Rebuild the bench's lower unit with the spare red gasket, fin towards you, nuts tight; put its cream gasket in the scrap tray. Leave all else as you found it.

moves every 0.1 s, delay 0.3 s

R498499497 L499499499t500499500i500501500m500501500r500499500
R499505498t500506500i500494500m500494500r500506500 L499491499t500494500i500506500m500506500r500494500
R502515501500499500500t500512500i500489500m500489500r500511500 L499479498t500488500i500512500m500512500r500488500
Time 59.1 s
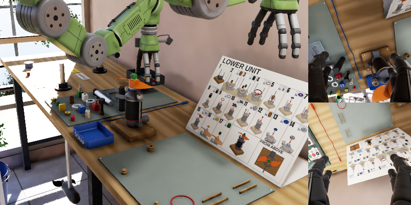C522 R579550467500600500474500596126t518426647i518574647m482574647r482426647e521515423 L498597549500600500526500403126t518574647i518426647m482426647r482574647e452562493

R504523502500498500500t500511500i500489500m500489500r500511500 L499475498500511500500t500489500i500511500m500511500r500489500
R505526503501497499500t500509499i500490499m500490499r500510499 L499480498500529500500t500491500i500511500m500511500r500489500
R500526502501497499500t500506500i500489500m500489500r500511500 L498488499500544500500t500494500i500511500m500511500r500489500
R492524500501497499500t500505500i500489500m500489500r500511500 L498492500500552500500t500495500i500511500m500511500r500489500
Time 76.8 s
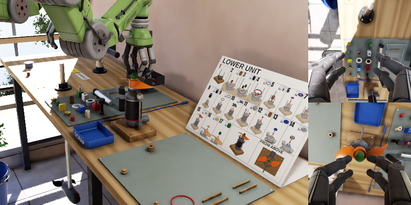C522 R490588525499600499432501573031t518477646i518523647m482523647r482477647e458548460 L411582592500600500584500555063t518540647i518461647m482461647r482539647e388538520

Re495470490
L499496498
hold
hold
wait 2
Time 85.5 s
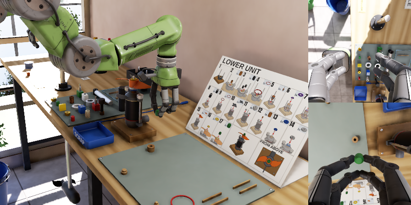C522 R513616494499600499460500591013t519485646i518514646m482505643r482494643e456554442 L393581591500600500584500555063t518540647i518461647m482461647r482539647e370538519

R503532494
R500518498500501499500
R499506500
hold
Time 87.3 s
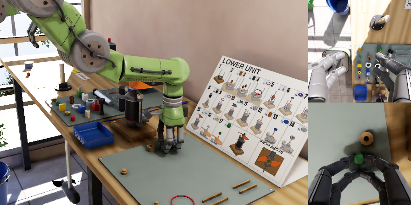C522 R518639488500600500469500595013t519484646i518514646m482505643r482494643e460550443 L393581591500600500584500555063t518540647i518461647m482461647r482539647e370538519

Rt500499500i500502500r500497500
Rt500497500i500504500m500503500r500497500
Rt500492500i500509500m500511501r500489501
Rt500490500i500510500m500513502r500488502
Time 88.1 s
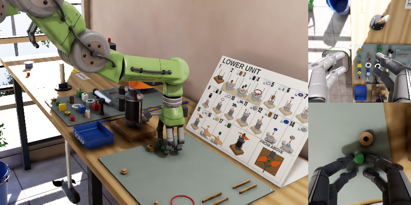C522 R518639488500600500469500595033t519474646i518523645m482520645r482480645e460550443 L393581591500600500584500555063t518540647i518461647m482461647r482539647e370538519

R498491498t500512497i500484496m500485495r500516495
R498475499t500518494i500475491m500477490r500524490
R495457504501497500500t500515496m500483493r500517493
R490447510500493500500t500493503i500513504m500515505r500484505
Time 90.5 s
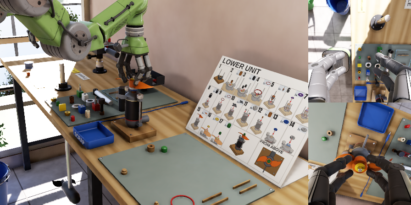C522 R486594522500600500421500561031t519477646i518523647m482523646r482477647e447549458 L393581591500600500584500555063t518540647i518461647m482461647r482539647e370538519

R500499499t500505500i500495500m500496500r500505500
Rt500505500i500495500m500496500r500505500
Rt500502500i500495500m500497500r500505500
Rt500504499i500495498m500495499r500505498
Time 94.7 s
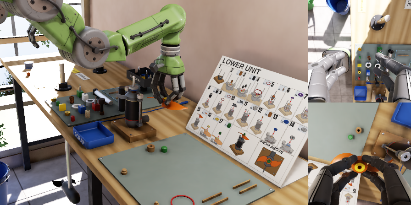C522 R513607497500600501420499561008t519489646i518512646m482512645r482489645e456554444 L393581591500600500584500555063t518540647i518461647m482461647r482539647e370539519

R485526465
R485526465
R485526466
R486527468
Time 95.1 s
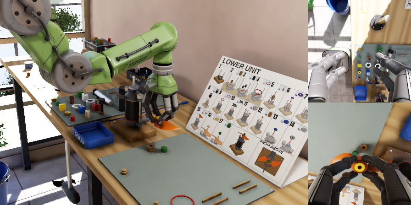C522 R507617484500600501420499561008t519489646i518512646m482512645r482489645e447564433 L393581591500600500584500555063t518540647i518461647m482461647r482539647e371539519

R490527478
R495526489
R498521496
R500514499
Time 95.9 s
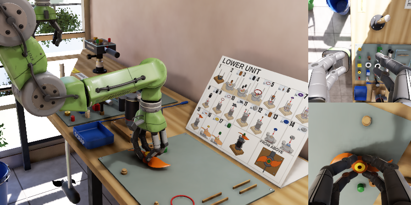C522 R501636470500600500421499561008t519489646i518512646m482512645r482489645e439570424 L393581591500600500584500555063t518540647i518461647m482461647r482539647e371539520

R499500499
hold
Rt500503499i500494498m500495498r500505498
R500499499t500499500i500499500m500499500r500501500
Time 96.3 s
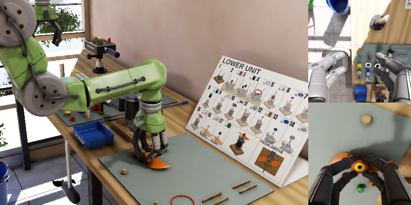C522 R501636470500600500421500561008t519489646i518512646m482512645r482489645e439570424 L393581591500600500584500555063t518540647i518461647m482461647r482539647e371539519

Ri500501500m500501500r500499500
Rt500499500i500502500m500502500r500499500
Rt500498500i500502500m500502500r500498500
Rt500497500i500503500m500503500r500497500
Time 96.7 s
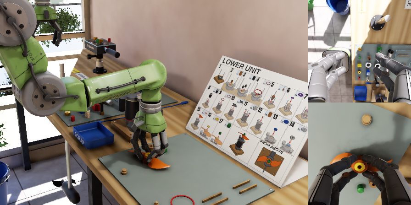C522 R501636470500600500421500561011t519487646i518514646m482514646r482487646e439570424 L393581591500600500584500555063t518540647i518461647m482461647r482539647e371539520

Rt500492500i500509500m500509500r500491500
Rm500507500r500491500
Rt500494500
Rm500502501
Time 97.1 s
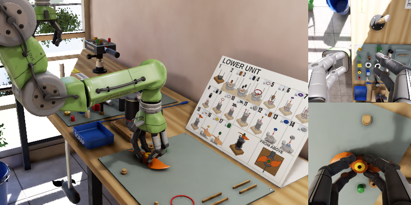C522 R501636470500600500421500561019t519483646i518518646m482517646r482483646e439570424 L393581591500600500584500555063t518540647i518461647m482461647r482539647e371539519

Rt500499501r500499501
hold
R499491499500501500500m500501500
R499476499500502500500t499499500
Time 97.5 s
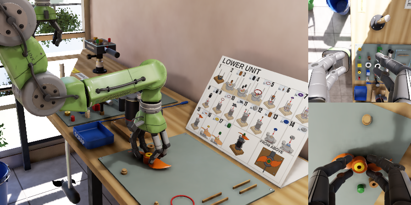C522 R501636470500600500421500561030t519477646i518523646m482522646r482477646e439570424 L393581591500600500584500555063t518540647i518461647m482461647r482539647e371539520

R498465507500512499500
R497464519500528500500
R495468527500540501500
R495473528500544501500
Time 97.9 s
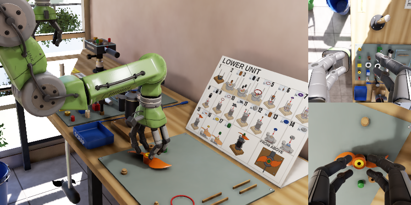C522 R501628471500600501425500566031t518477647i518524646m482523646r482477647e439570424 L393581591500600500584500555063t518540647i518461647m482461647r482539647e371539520

R495478526500545500500
R495480524500545500500
R495481523500545501500
R495481522501545501500
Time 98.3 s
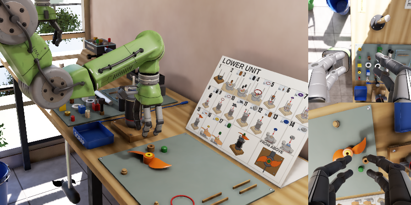C522 R499617482500600500475500597031t518476647i518524646m482523646r482477647e442567431 L393581591500600500584500555063t518540647i518461647m482461647r482539647e371539520

R496480522501545500500
R496481522500544500500
R495480524500544500500
R495478526501545500500
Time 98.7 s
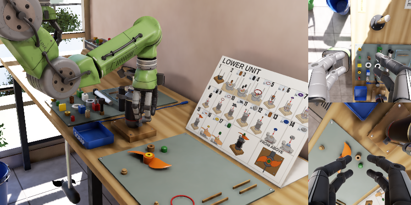C522 R497609492500600500539500592031t518476647i518524646m482523646r482477647e445564437 L393581591500600500584500555063t518540647i518461647m482461647r482539647e371539519

R495482527501543500500
R495490528500539500500
R495500521500528500500
R497509510501514500500
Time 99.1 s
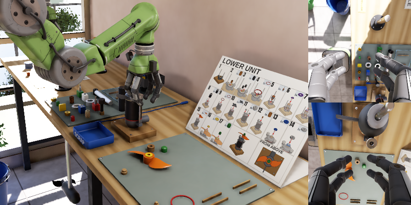C522 R494601505500600500589500545031t518476647i518524646m482523646r482477647e447559445 L393581591500600500584500555063t518540647i518461647m482461647r482539647e371539519

R499512501
hold
R500501498
hold
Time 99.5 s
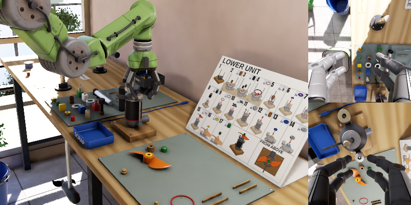C522 R493604509500600500596500528031t518476647i518524646m482523646r482477647e447557449 L393581591500600500584500555063t518540647i518461647m482461647r482539647e371539519

hold
R499500498t500506500i500495500m500495500r500506500
R499501497t500511500i500490500m500489500r500512500
Rt500512500i500489500m500488500r500512499
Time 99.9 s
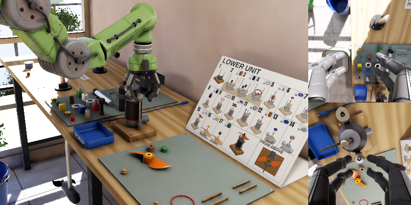C522 R494604509500600500596500528031t518477647i518524646m482523646r482477647e447557449 L393581591500600500584500555063t518540647i518461647m482461647r482539647e371539519

Rt500505500i500494500m500495500r500506499
Ri500499500m500498500
Rt500515493i500479491m500483492r500518492
Rt500528485i500462478m500466479r500534479
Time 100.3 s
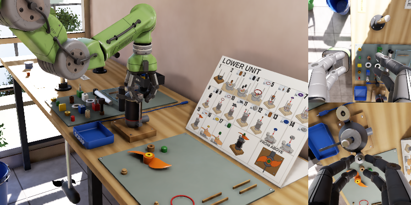C522 R493604509500600501596500528017t518485648i518518647m482513647r482488646e447557448 L392581591500600500584500555063t518540647i518461647m482461647r482539647e371539519

Rt500536477i500452465m500459468r500541468
Ri500453466m500464471r500536471
R500499499500498500500i500453466m500463471r500536471
R502499499500489500500
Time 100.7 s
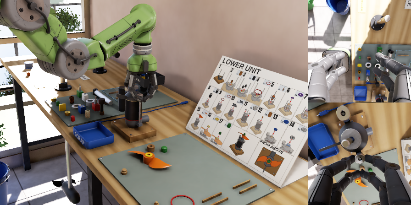C522 R493605509500600500596500528013t518487646i518516646m482505643r482496643e447557448 L393581591500600500584500555063t518540647i518461647m482461647r482539647e371539519

R503499500500478500500r500537471
R504499501500472500500
R504499502500471500500
R503499502500471500500
R503499502500471500500
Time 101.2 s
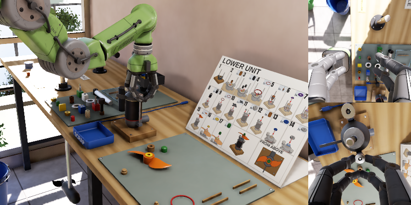C522 R494605509500600500588500547014t519487646i518516646m482505643r482496643e448556449 L393581591500600500584500555063t518540647i518461647m482461647r482539647e371539519

R502499502501472500500
R502499502501474500500
R501499501500483500500
hold
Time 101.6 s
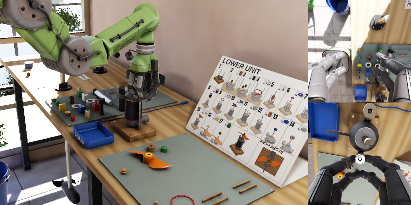C522 R496605511500600500558500581013t518487646i518516646m482506643r482496643e449555450 L393581591500600500584500555063t518540647i518461647m482461647r482539647e371539519

hold
R499499499
Rt501527485i500461477m500470480r500529480
R499498499t500510496i500485495m500489495r500511495
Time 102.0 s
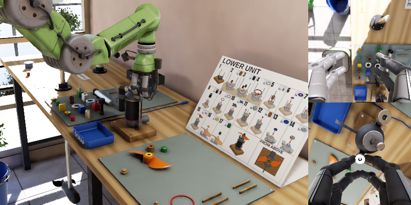C522 R496605511500600500545500589013t518487646i518516646m482506643r482496643e449554451 L393581591500600500584500555063t518540647i518461647m482461647r482539647e371539519

Rt500499500i500500501m500500501r500500501
R499498499t500499500i500501500m500501500r500499500
R499497498500502500500t500499499i500501499m500501499r500499499
R498498497500515500500t500499499i500502499m500501499r500499499
R497499495500529500500t500495499i500505499m500507500r500493500
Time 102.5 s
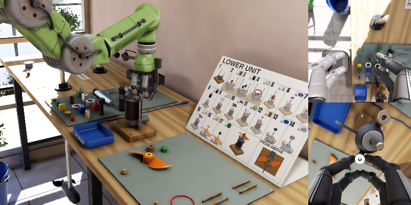C522 R496604511500600500545500589018t518484647i518518647m482508644r482494644e449554451 L393581591500600500584500555063t518540647i518461647m482461647r482539647e371539519

R496500494500536500500t500494500i500505500m500509502r500489502
R495500494500538500500t500496500i500502500m500510502r500488502
R495499495500538500500t500499500i500499500m500507502r500491502
R495499496500535500500
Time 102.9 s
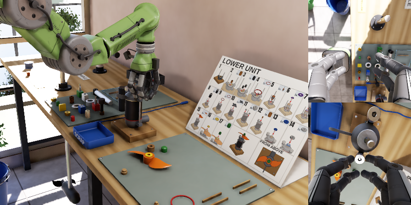C522 R495604510500600500577500564028t518479646i518522646m482515645r482486644e449555450 L393581591500600500584500555063t518540647i518461647m482461647r482539647e370539519

R496499497500523500500r500497501
Rm500502501
hold
hold
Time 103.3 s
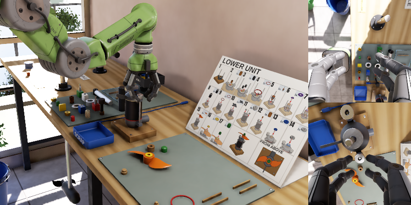C522 R493604509500600500596500529027t518478646i518521646m482520646r482480646e447557449 L393581591500600500584500555063t518540647i518461647m482461647r482539647e371539519

hold
R500500499
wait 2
R499499499
hold
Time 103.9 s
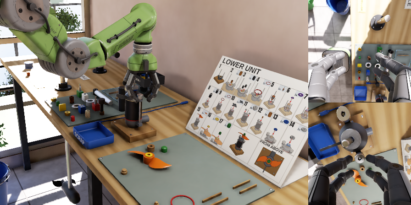C522 R493604509500600500596500528027t518478646i518521646m482521647r482479646e447557449 L393581591500600500584500555063t518540647i518461647m482461647r482539647e371539519

hold
R500500498t501501501i500498501m500497500r500502501
Rt501507501i500492501m500491500r500507501
Rt500511500i500489500m500494500r500510500
Rt500506500i500494500m500494500r500506500
Rt500502499i500496498m500498499r500502499
Rt500515493i500477489m500480491r500519491
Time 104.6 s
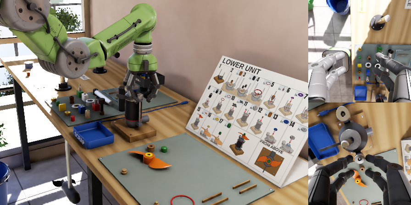C522 R493604509500600500596500528017t519484647i518517648m482515647r482485647e447557449 L393581591500600500584500555063t518540647i518461647m482461647r482539647e371539519

Rt500527485i500460476m500465478r500535478
Rt500535477i500451463m500459468r500540468
Rt500534478i500452464m500464471r500536471
R500499499501498499500i500451464m500463472r500536472
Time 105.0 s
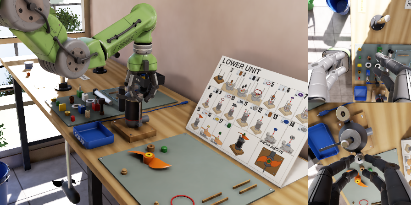C522 R493604509500600500596500528015t519485647i518516647m482506643r482494643e447557449 L393581591500600500584500555063t518540647i518461647m482461647r482539647e371539519

R501499499501489500500t500534479m500464472
R503499500500479500500
R504499501500473500500
R503499501500471500500
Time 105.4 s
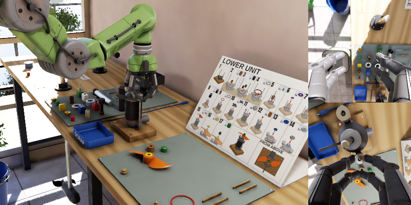C522 R494605509500600500594500534013t519486646i518515647m482505642r482495642e447557448 L393581591500600500584500555063t518540647i518461647m482461647r482539647e371539519

R503499501500471500500
R503499502500472500500
R502499502500472500500
R502499502500474500500
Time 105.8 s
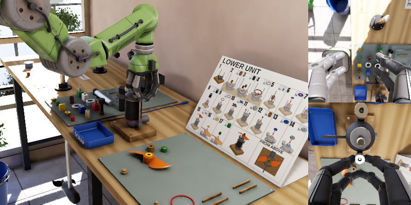C522 R495605510500600500573500568013t519486646i518515647m482505642r482495642e448555450 L393581591500600500584500555063t518540647i518461647m482461647r482539647e371539519

R501499501500483500500
hold
hold
hold
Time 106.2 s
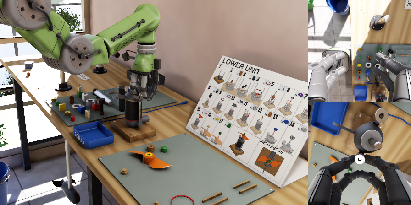C522 R496605511500600500545500589013t519486646i518515647m482505642r482495642e449554451 L393581591500600500584500555063t518540647i518461647m482461647r482539647e371539519

R499498499t500518491i500471486m500479488r500520488
R499498499500502500500t500499500i500499500m500499500r500501500
R498498497500514500500i500501500m500501500r500499500
R496497496501528500500t500499500i500501500m500501500r500499500
R492497500501535500500t500499499i500501499m500501499r500499499
R490498505500534500500t500499499i500502499m500502499r500499499
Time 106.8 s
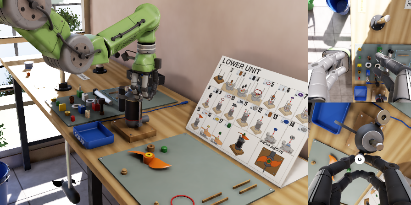C522 R496604511500600500552500585018t519483646i518517647m482506644r482493644e449554451 L393581591500600500584500555063t518540647i518461647m482461647r482539647e371539519

R497498511500522500500t500497499i500504499m500508501r500492501
R506499512t500497501i500503500m500510503r500490503
R513499502m500510503r500490503
R514500488
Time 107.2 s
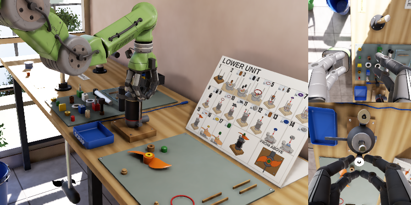C522 R493604513500600500582500557020t519482646i518518646m482508643r482492643e448554452 L392581591500600500584500555063t518540647i518461647m482461647r482539647e371539519

R513501480500500500500m500504501r500496501
R511501474t499504499
R499500473t498510498
R482500478t498511497
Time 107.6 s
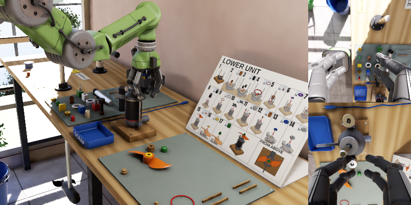C522 R497603514499600501584500555031t520474648i518520647m482519646r482481646e451553452 L392581591500600500584500555063t518540647i518461647m482461647r482539647e370539519

R476500492t499503499
R479499508t500499500
R484499519
R486499524t500498501i500495499
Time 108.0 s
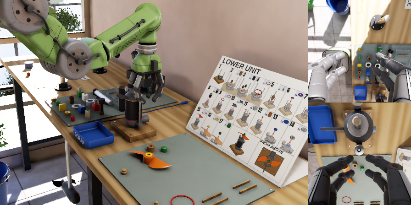C522 R494604504500600501584499554023t518482646i518521647m482520646r482480646e446559445 L393581590499600500584500555063t518540647i518461647m482461647r482539647e371539519

R502500523i500488497
R519499518i500489497
R523499504i500497500
R520499489i500501501
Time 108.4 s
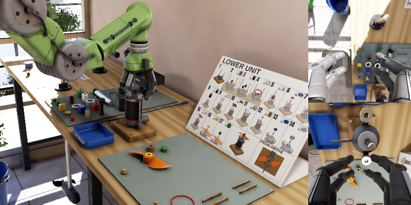C522 R491603513500600500584500554025t518480647i518521646m482520646r482480646e447556451 L393581591500600500584500555063t518540647i518461647m482461647r482539647e371539519

R515501479
R512500475t499505498
R498500474t499510497
R481499480t499510497
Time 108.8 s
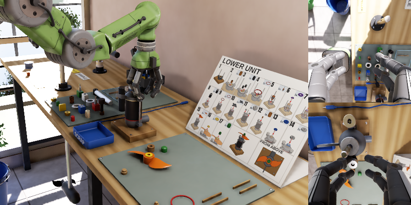C522 R497603514499600500584501555030t520473648i518519646m482520646r482480646e451553452 L392581591500600500584500555063t518540647i518461647m482461647r482539647e370539519

R475500493t500502500
R479499508t500499501
R484499518
R487499524
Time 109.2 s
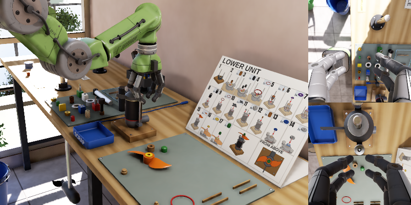C522 R495603504500600501584500554022t518482645i518520647m482520646r482480646e446559445 L393581591499600500584500555063t518540647i518461647m482461647r482539647e371539519

R502500524t500499500i500488497
R519499519i500488497
R523499504i500496499
R520499488i500500501
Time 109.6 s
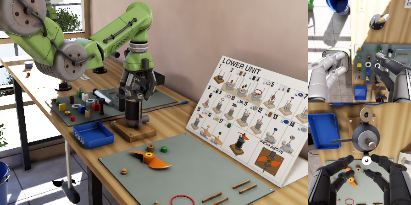C522 R491603513500600500584500554026t518480646i518522647m482520646r482480646e447555451 L393581591500600500584500555063t518540647i518461647m482461647r482539647e371539519

R515500479i500502501
R512499475t499504499
R498500474t498510498
R481500480t499510498
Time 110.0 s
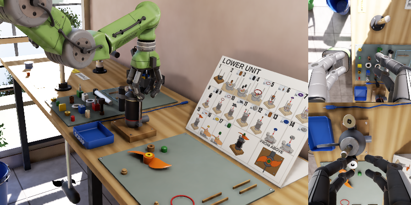C522 R497603514499600500584501555030t520473648i518519646m482520646r482480646e451553452 L392581591500600500584500555063t518540647i518461647m482461647r482539647e370539519

R475500494t500502500
R479499509t500499500
R484498518
R487499523
